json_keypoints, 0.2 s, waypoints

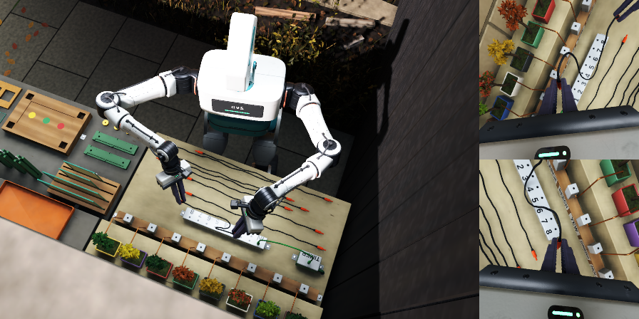R 495 -171 136, 39 17 -91, 70 -69 17, 10. L 615 71 227, 27 -32 -91, -93 -34 -16, 11. Base. Camera 990 117 1793, -39 -5 -92, -15 99 2
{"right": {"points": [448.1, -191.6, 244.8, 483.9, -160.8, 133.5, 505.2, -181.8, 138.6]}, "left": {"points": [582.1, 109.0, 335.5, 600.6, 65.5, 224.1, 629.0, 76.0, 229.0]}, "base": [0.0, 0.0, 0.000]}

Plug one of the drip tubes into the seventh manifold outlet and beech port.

{"right": {"points": [448.8, -180.5, 239.1, 500.4, -143.4, 136.8, 513.2, -158.5, 139.7]}, "left": {"points": [587.6, 79.9, 331.9, 617.6, 24.4, 229.4, 635.6, 32.6, 232.1]}}
